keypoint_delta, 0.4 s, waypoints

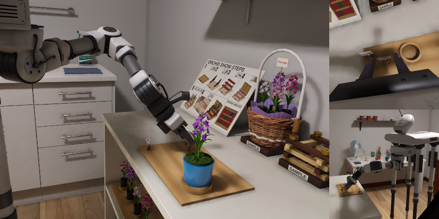R 94 344 845, 61 74 27, 40 0 -91, 52. Base. Camera 398, 2 28 96, 100 -6 0

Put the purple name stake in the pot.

R503504501510500481494500515 B500500500
